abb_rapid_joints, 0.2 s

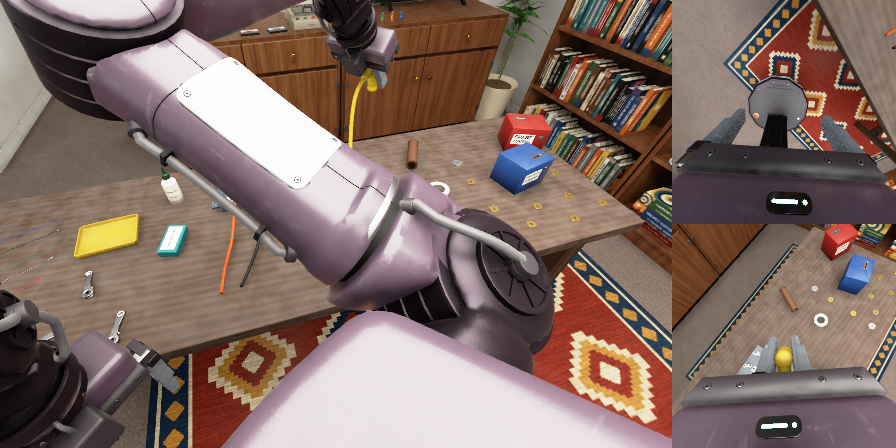R joints 118 -6 86 103 50 21 71, 319 -668 324, -6 -61 -79, -99 11 -1, 19. L joints 138 9 -107 121 -56 35 -154, 304 -21 211, 0 0 -100, 0 -100 0, 110. Torso joints 677. Camera 83 -62 592, 32 -61 -73, -88 -47 0
T_ROB_R: MoveAbsJ [117.7,-6.2,85.6,102.6,50.3,21.4,71.1], vmax, fine, tool0;
T_ROB_R: g_MoveTo 19.1;
T_ROB_L: MoveAbsJ [137.7,8.6,-107.1,121.1,-56.1,35.5,-153.9], vmax, fine, tool0;
T_ROB_L: g_MoveTo 110.0;
Set_torso [676.9];

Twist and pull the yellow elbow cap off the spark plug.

T_ROB_R: MoveAbsJ [118.5,-6.5,82.3,111.4,49.6,15.9,61.4], vmax, fine, tool0;
T_ROB_R: g_MoveTo 0.0;
T_ROB_L: MoveAbsJ [137.7,8.6,-107.2,121.1,-56.1,35.4,-153.9], vmax, fine, tool0;
